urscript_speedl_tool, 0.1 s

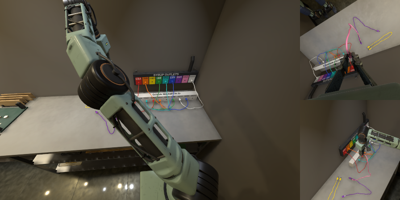R -228 285 534, 11 98 17, -99 9 11, 14. Base. Head -4 44. Camera 756, 0 69 72, 100 0 0

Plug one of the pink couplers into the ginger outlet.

speedl(in_tool([-0.031, -0.213, -0.085, 0.05, 0.13, -0.10]), a=5)
rq_move(255)
set_base([0.000, 0.000, 0.00])
set_head([0.00, 0.00])
